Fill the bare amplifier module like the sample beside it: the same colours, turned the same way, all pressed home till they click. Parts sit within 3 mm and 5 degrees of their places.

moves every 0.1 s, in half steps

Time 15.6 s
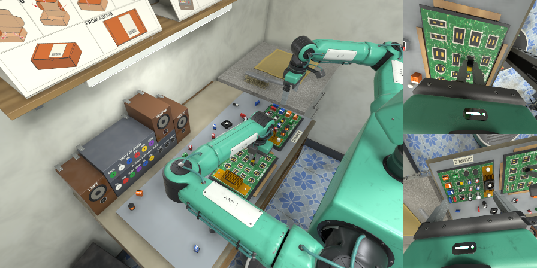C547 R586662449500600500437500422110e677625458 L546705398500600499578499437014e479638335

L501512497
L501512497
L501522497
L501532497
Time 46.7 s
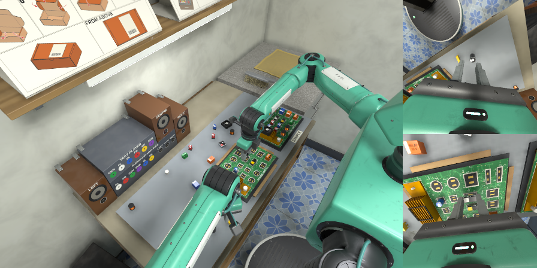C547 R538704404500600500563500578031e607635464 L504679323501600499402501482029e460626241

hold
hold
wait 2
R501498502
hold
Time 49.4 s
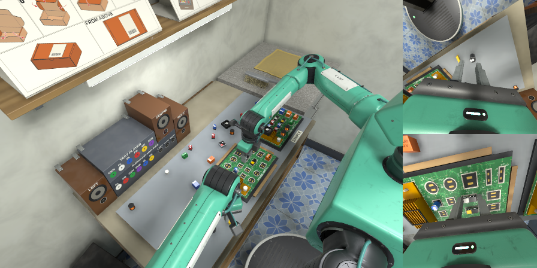C547 R539708404500600500563500578035e607637464 L504679323501600499402500482029e460626241

hold
hold
R502496499
R502482499
R497470499
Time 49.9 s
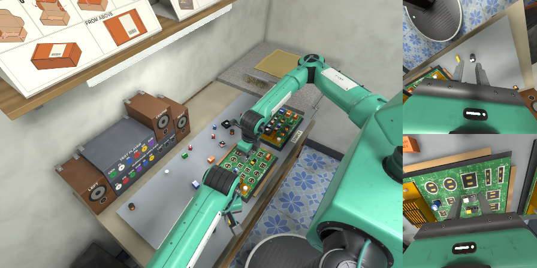C547 R539707404501600500563500578042e608636465 L504679323501600499402501482029e460626241

R475476500500502500500
R445490501500506500500
R416498501500510500500
R395500504500510500500
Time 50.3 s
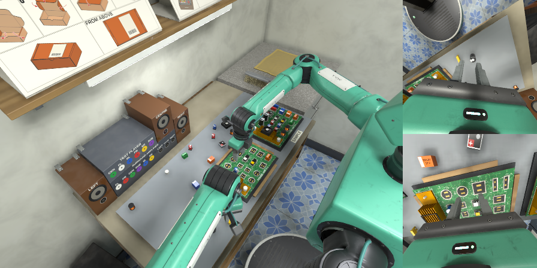C547 R527704405501600500566499575042e599636462 L504679323501600499402500482029e460626241

R387500503500512500500
R392500503501512502500e420500460
R412508503501508502500
R441516501501506502500 L504498500
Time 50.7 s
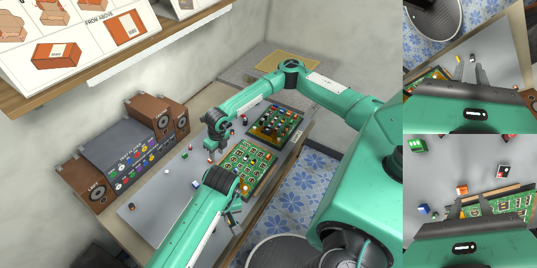C547 R504705405501600500571499570042e583636454 L504679323501600499402500482029e460625241

R470512500
hold
hold
hold
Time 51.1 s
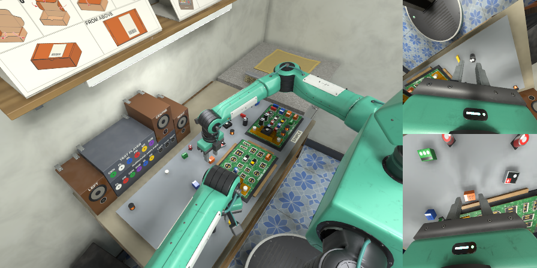C547 R500707405501600500572499569042e580637452 L504679323501600499402500482029e460625241

R503500501
R503500501
hold
R504500500
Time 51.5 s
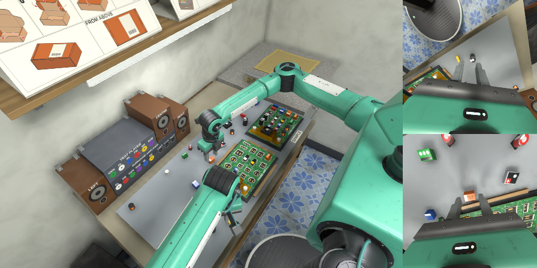C547 R500707406501600500572499569042e580638452 L504679323501600499402501482029e460625241

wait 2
R503498501
hold
R503504501
R502516499
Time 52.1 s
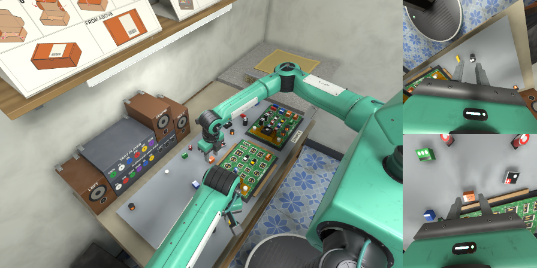C547 R501708406501600500573499569042e580638452 L504679323501600499402501482029e460625241

R502522499500502500500
R500518500
R502510499
hold
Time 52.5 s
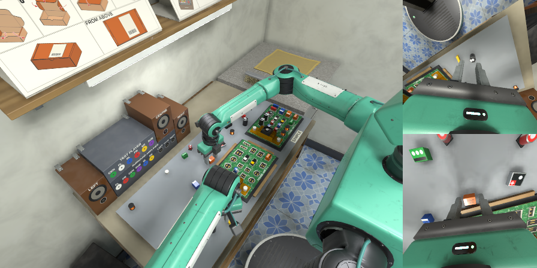C547 R500712405501600500573499568042e579640451 L504679323501600499402501482029e460625241

R504498500
hold
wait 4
R502496499
hold
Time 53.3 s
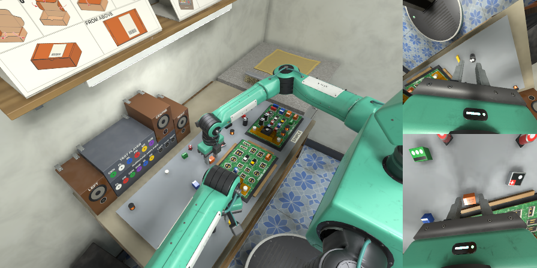C547 R500711405501600500573499568042e579640451 L504679323501600499402501482029e460625241

hold
hold
R503498501500500500460
R503498501500500500460
R503498501500500500462
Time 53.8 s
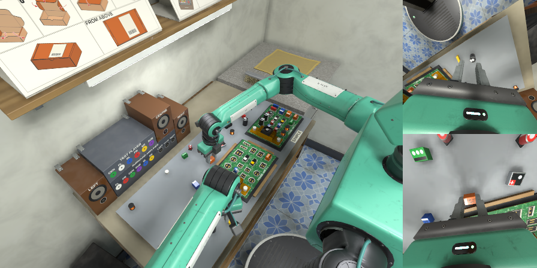C547 R500711405501600500573499568027e579640451 L504679323501600499402501482029e460625241

hold
R519478501500498500500
R547442502500496500500
R579434506501494502500
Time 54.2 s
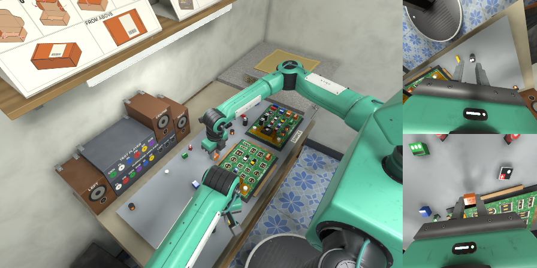C547 R507704406501600501572499570027e583637454 L504679323501600499402501482029e460625241

R608462509500492500500
R625490511497492499500
R629500510499492498500e600492540
R629500510500490500500
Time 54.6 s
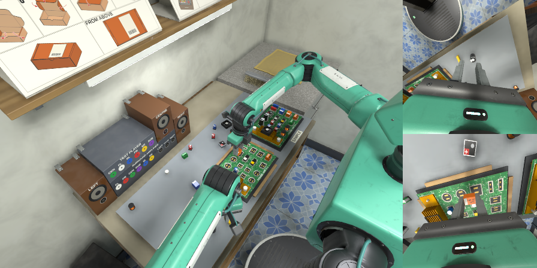C547 R533701408500600500567500574027e603634463 L504679323501600499402501482029e460625241

R628498509500490500500
R611504507499492498500
R584514506501494497500
R552516503501496497500
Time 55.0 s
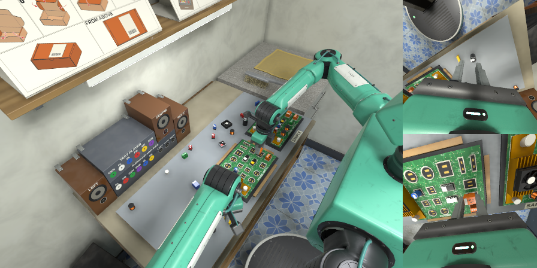C547 R554703409500600500563499578027e624634468 L504679323501600499402500482029e460625241

R523508501
hold
hold
hold
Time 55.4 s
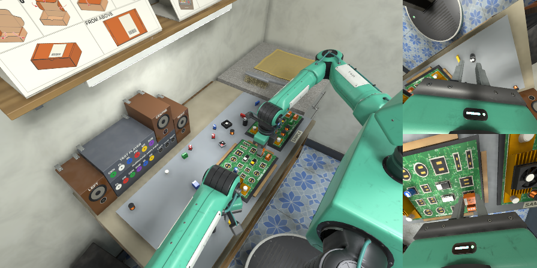C547 R555704410501600500563499578027e626635468 L504679323501600499402501482029e460625241

R501506497
R499514498
R499514498
R501512497
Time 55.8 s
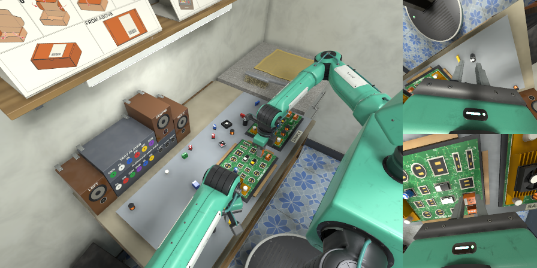C547 R555706409501600500563499578027e625636468 L504679323501600499402500482029e460625241

R502524499
R502536499
R502538499
R502536499
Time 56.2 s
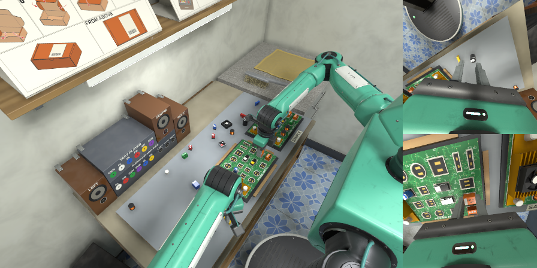C547 R555707409500600501563499578027e625637468 L505679322500600500402500482029e460625242

R502522499e498504501
R502506499
R502504499
hold
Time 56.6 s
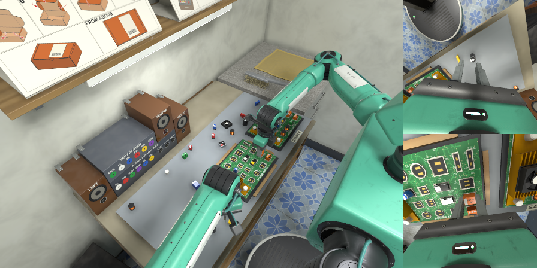C547 R555707409501600500563499578027e625636468 L504679323501600499402501482029e460626242

hold
hold
R502504499500500500525
hold
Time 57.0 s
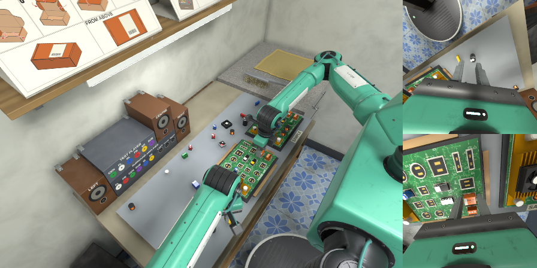C547 R555707409501600500563499578046e625636468 L504679323501600499402500482029e460625241

R502502499
hold
R503492498
R503462498
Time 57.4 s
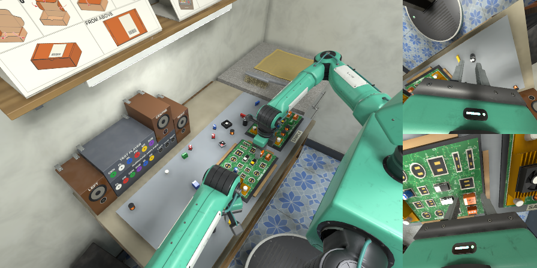C547 R555706409501600500563499578052e625636468 L504679323501600499402500482029e460625241

R499436503498498501500
R487450521500484500500
R472482545500466500500
R457498570500450500500
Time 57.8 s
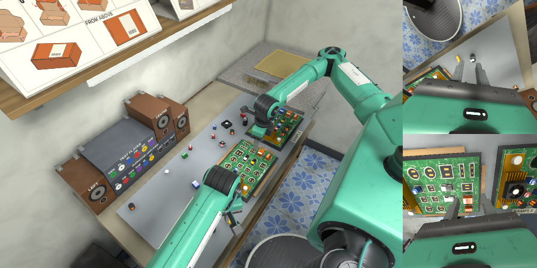C547 R551698416501600500548500588052e627632468 L504679323501600499402500482029e460625241

R447500589500438500500e496494500
R442500594500432500500e490490499
R442498594501430502500e480494497
R442498594501430502500e476498497
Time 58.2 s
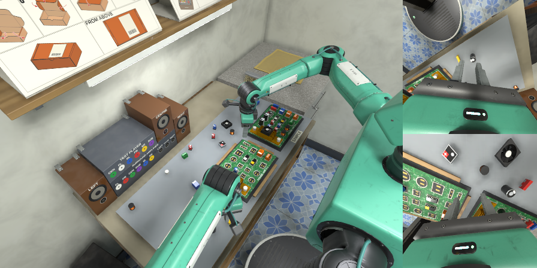C547 R538698437501600500499500600052e625630468 L504679323501600499402500482029e460626241

R442498597501428502500
R441502595501428502500
R443508591503432501500
R456534573503446501500
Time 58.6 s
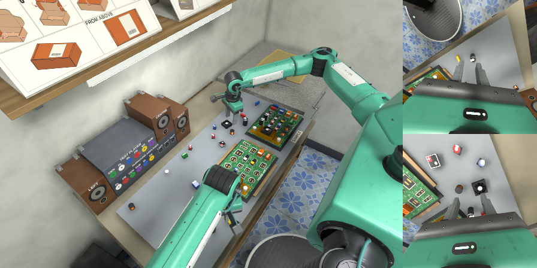C547 R525700457501600500450501587052e618631467 L504679323501600499402500482029e460625241

R470554549501462502500
R488540523501482502500
R498514505
R502500499
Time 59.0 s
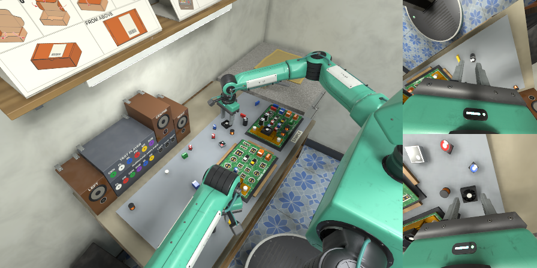C547 R522707462500600500440500580052e614635466 L504679323501600499402500482029e460625241

hold
R501498497500500500500
hold
R502506499
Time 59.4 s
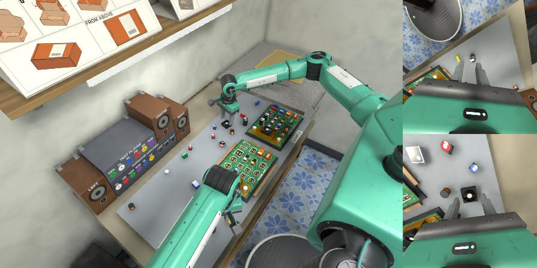C547 R522707462500600500440500580052e614635466 L504679323501600499402500482029e460625241

R503520496
R503526496
R501522497
R502512499
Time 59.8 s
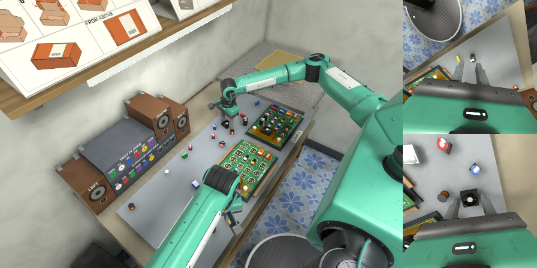C547 R522712462500600500440500580052e613637466 L504679323501600499402500482029e460625241

R502504499
hold
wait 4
R501496497
hold
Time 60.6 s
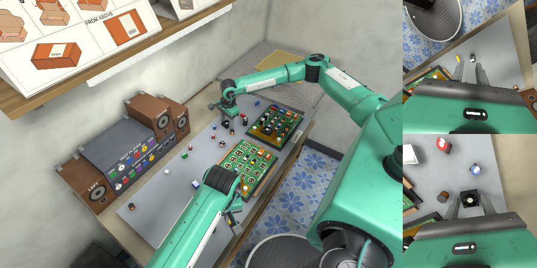C547 R522712462500600500440500580052e613638466 L504679323501600499402500482029e460625241

hold
hold
R502500499500498500460
R502500499500500500460
R502498499500500500460
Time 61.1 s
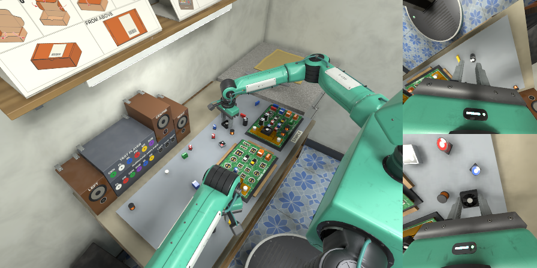C547 R522712461500600500440500580039e613638466 L504679323501600499402500482029e460625241

R502498499500500500490
R501478486500498500490
R500440459500496500490
R500422429500494500500e491460500
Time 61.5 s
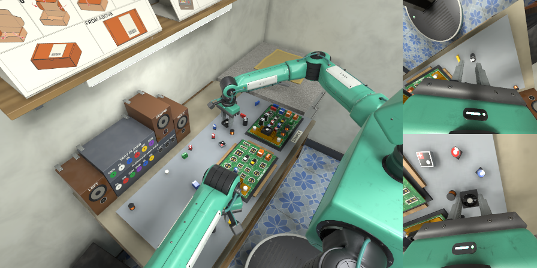C547 R522707458500600500438500579039e613635466 L504679323501600499402500482029e460625241

R499434404500494500500
R499458391500492500500
R498480385500490500500
R499496386499490498500
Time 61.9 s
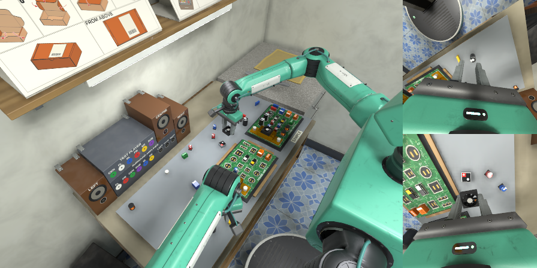C547 R521697432500600501433500574039e609630465 L504679323501600499402500482029e460626241

R499500386499490498500
R500500388500492500500
R501498387498492501500
R501498387498490501500e438500475
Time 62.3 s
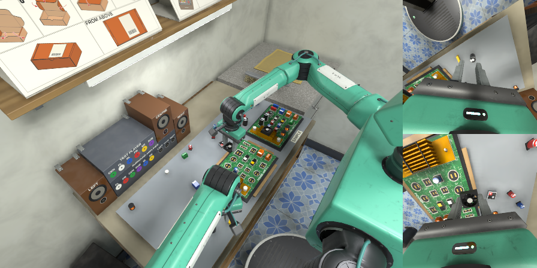C547 R521697408500600500428500570039e598630461 L504679323501600499402500482029e460626241

R500498388500490500500e432498469
R499500386500490500500e427498463
R500500388497490499500
R500496402498492501500
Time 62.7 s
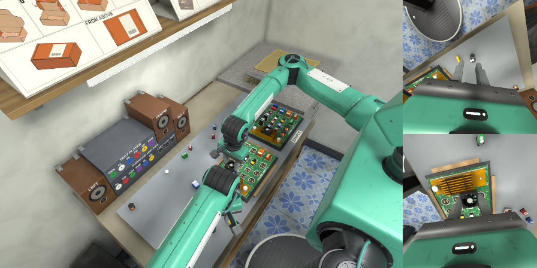C547 R520697386501600500424500565039e582630454 L504679323501600499402501482029e460626241

R502498426500494500500
R503498455
hold
R502498499498500501500
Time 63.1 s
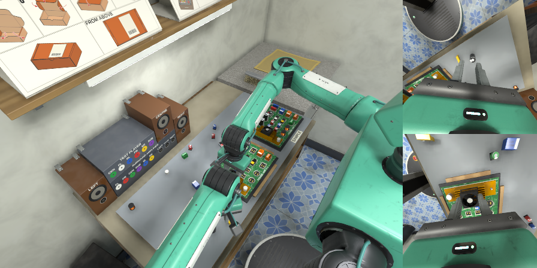C547 R520697375501600501422500563039e575630449 L504679323501600499402501482029e460626241

hold
hold
hold
R504506500
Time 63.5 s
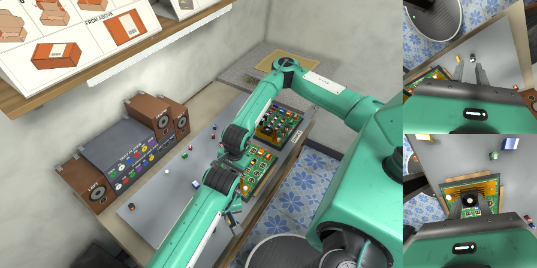C547 R520697375501600500422500563039e575630449 L504679323501600499402501482029e460626241

R505514502
R504514503
R503514501
R503524501
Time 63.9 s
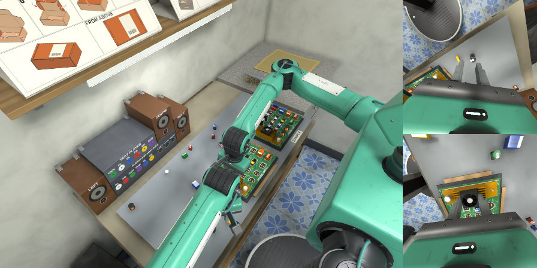C547 R520700375500600500422500563039e575632449 L504679323501600499402501482029e460626241

R503534501
R503538501
R502534499
R502520499
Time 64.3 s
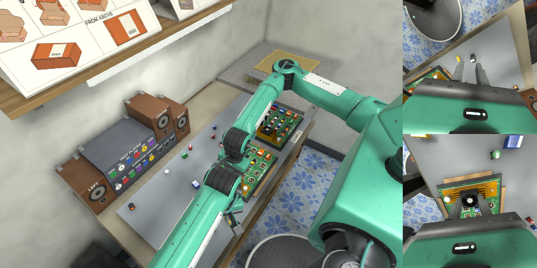C547 R520700376500600501422499563039e575633449 L505679323500600499402500482029e460626242

R502506499
R502502499
hold
R504502500
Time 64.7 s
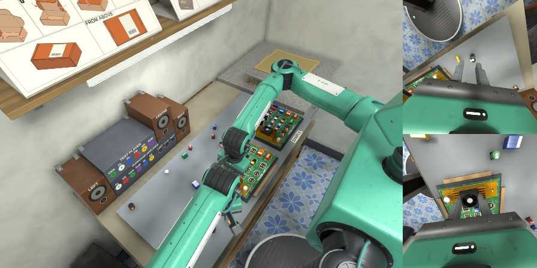C547 R520700376500600501422499563039e575633449 L504679323501600499402501482029e460626241

hold
R504502500499498498510
R504502500499498498506
R504494500
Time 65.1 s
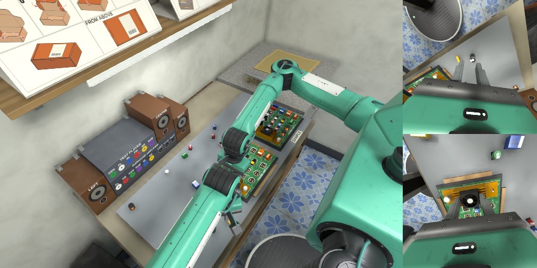C547 R520701376501600500422500562045e575633449 L504679323501600499402501482029e460626241

R504464500
R499438498500502500500
R476454497500506500500
R449482499500508500500
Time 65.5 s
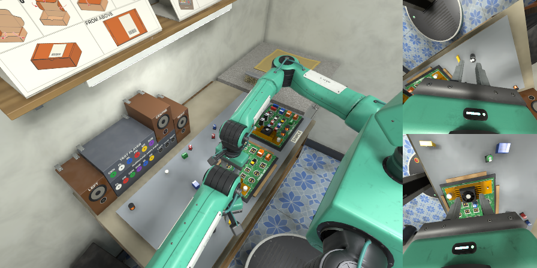C547 R516692375501600500423500564045e574628448 L504679323501600499402500482029e460626241

R421498498500512500500
R401504495500516500500
R392526496500518500500
R397550496501518502500
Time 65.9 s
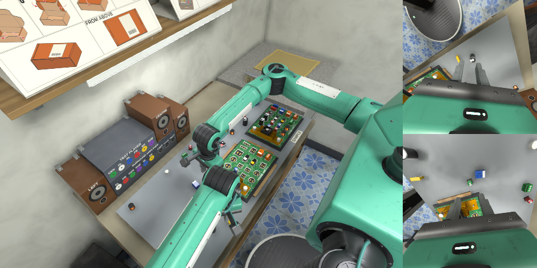C547 R494696375502600500432501573045e563630439 L504679323501600499402501482029e460626241

R418564497499514503500
R444566499499510503500
R473542501
R494514501
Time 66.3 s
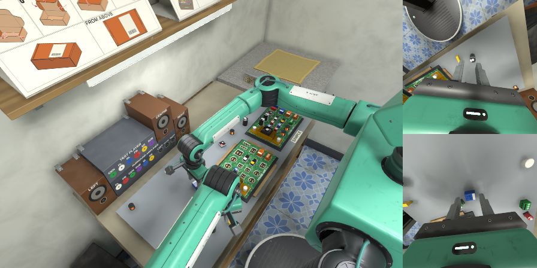C547 R483707374501600500436501577045e556638431 L504679323501600499402501482029e460626242

R503500501
hold
hold
hold
R503500501
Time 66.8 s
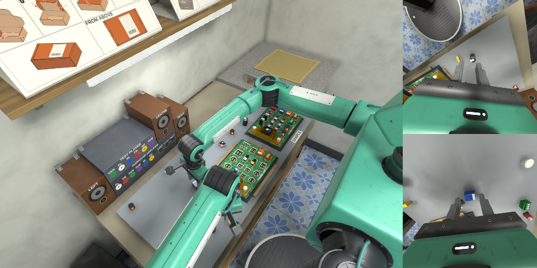C547 R483707374501600500436501577045e556638431 L504679323501600499402501482029e460626242

R504500503
hold
hold
hold
R502510499500500500491
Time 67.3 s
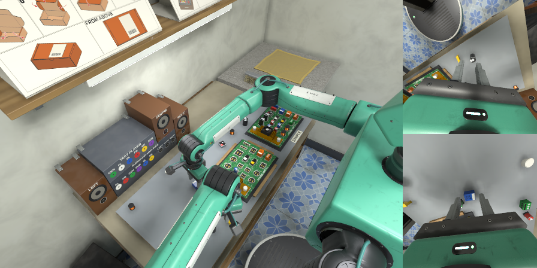C547 R483707374501600500436500577045e556638431 L504679323501600499402501482029e460626242

R503522498
R504522500
R503512501
R503504501
